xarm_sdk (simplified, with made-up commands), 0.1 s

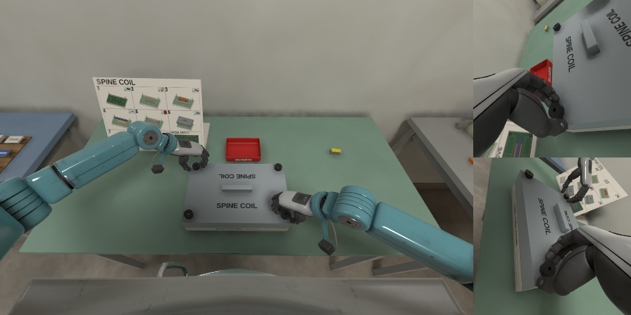R 305 -148 105, 0 0 -100, 65 76 0, 34, tips 15 22 124, 23 71 125, 6 71 125. L 483 147 103, 0 1 -100, -45 89 1, 34, tips 15 -22 124, 24 -71 126, 7 -71 126. Base. Head 0 53. Camera 101 0 667, 60 0 -80, 0 -100 0
right.set_servo_cartesian([304.7, -147.7, 104.5, -179.8, -0.1, 139.3])
right.set_gripper_position(298)
right.move_thumb(15.2, 22.3, 124.0)
right.move_index(23.5, 71.1, 125.1)
right.move_middle(6.2, 70.9, 124.8)
left.set_servo_cartesian([482.8, 147.1, 102.9, 179.3, 0.4, -153.3])
left.set_gripper_position(304)
left.move_thumb(14.9, -22.0, 124.4)
left.move_index(23.9, -71.3, 125.6)
left.move_middle(6.7, -71.3, 125.7)
base.move(0.0, 0.0, 0.0)
head.move(0.0, 53.4)

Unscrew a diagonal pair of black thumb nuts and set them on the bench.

right.set_servo_cartesian([305.9, -147.9, 104.4, -180.2, 0.2, 113.8])
right.set_gripper_position(297)
right.move_thumb(15.3, 22.5, 124.1)
right.move_index(23.4, 71.0, 125.1)
right.move_middle(6.2, 71.0, 124.7)
left.set_servo_cartesian([483.8, 147.1, 103.9, 179.1, -0.1, -178.8])
left.move_thumb(14.9, -21.4, 124.4)
left.move_index(23.9, -71.4, 125.6)
left.move_middle(6.7, -71.4, 125.7)
